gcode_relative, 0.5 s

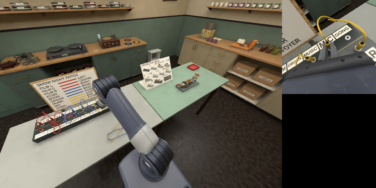R 717 64 82, 76 -28 -58, -34 -94 0, 12. Base. Head -31 45. Camera 10 112 762, 60 -37 -71, -52 -85 0

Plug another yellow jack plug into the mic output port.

G91 G1 X-0.3 Y0.2 Z-12.3 A0.0 B0.0 C0.0 S0.1
